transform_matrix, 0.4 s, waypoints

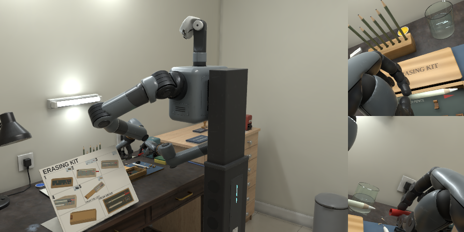R 470 -28 112, 70 2 -71, 67 -34 66, 0, tips 16 37 123, 24 58 124, 6 45 63, -14 43 56. L 471 97 104, -9 -16 -98, -92 -37 14, 0, tips 17 -37 108, 24 -52 110, 6 -45 63, -14 -43 56. Base. Camera -901 1301 696, 64 -75 -19, -76 -65 0
right matrix: 0.226 0.675 0.703 0.470 0.942 -0.336 0.021 -0.028 0.250 0.657 -0.711 0.112; gripper: 0.000; thumb: 0.016 0.037 0.123; index: 0.024 0.058 0.124; middle: 0.006 0.045 0.063; ring: -0.014 0.043 0.056
left matrix: 0.387 -0.917 -0.090 0.471 -0.915 -0.371 -0.159 0.097 0.112 0.144 -0.983 0.104; gripper: 0.000; thumb: 0.017 -0.037 0.108; index: 0.024 -0.052 0.110; middle: 0.006 -0.045 0.063; ring: -0.014 -0.043 0.056
base: 0.000 0.000 0.000

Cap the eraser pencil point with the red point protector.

right matrix: 0.221 0.683 0.696 0.468 0.923 -0.376 0.076 -0.012 0.314 0.626 -0.714 0.110; thumb: 0.019 0.045 0.121; index: 0.023 0.050 0.121; ring: -0.013 0.043 0.056
left matrix: 0.386 -0.918 -0.091 0.471 -0.915 -0.369 -0.161 0.096 0.114 0.145 -0.983 0.104; thumb: 0.025 -0.059 0.097; index: 0.023 -0.027 0.084; ring: -0.013 -0.043 0.056
